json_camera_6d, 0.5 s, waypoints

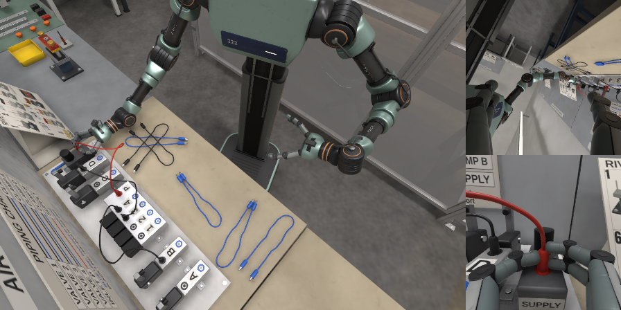R -633 -21 1024, -68 62 -39, -73 -64 24, 6, tips 0 -12 128, 12 10 131, -12 11 131. L 168 -62 876, -76 -32 57, -46 88 -11, 126, tips 0 75 145, 12 -74 147, -12 -74 147. Base. Camera 1780, 2 -51 -86
{"right": {"position": [-0.633, -0.021, 1.024], "rotation": [0.099, -0.450, -0.888, -0.728, -0.641, 0.244], "gripper": 0.006, "thumb": [0.000, -0.012, 0.128], "index": [0.012, 0.010, 0.131], "middle": [-0.012, 0.011, 0.131]}, "left": {"position": [0.168, -0.062, 0.876], "rotation": [0.468, 0.346, 0.814, -0.457, 0.882, -0.112], "gripper": 0.126, "thumb": [0.000, 0.075, 0.145], "index": [0.012, -0.074, 0.147], "middle": [-0.012, -0.074, 0.147]}, "base": [0.000, 0.000, 0.000]}

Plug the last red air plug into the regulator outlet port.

{"right": {"position": [-0.634, -0.020, 1.024], "rotation": [0.100, -0.453, -0.886, -0.728, -0.641, 0.245], "gripper": 0.022, "thumb": [0.000, -0.022, 0.130], "index": [0.012, 0.020, 0.131], "middle": [-0.012, 0.020, 0.131]}, "left": {"position": [0.167, -0.062, 0.876], "rotation": [0.468, 0.345, 0.814, -0.457, 0.883, -0.111], "gripper": 0.126, "thumb": [0.000, 0.075, 0.145], "index": [0.012, -0.074, 0.147], "middle": [-0.012, -0.074, 0.147]}, "base": [0.000, 0.000, 0.000]}
